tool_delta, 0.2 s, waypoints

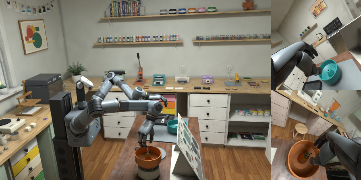R 37 730 1204, 0 100 2, -67 2 -74, 44, tips 17 17 123, 26 77 124, 6 77 124, -13 40 67. L 174 695 1667, 46 89 2, -89 46 -5, 44, tips 17 -17 123, 26 -77 124, 6 -77 125, -15 -78 121. Base. Camera 943, -1 31 95, 100 5 0

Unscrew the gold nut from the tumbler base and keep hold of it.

R501500506500500501501t500500500i500501500m500499500r500500500 L500500500500500500499t500500500i500500500m500500500r500500500 B500500500
